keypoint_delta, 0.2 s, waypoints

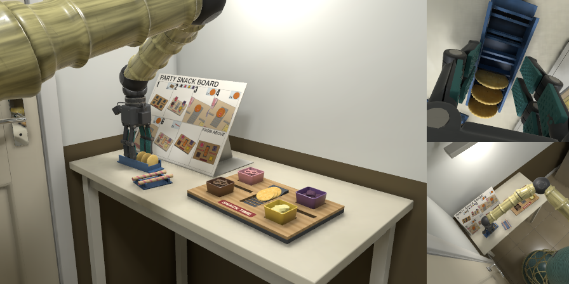R -240 365 1195, 0 100 1, 66 0 75, 52. Base. Camera 417, 0 27 96, 100 0 0

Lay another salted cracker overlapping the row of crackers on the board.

R501506500498500500497500501 B500500499
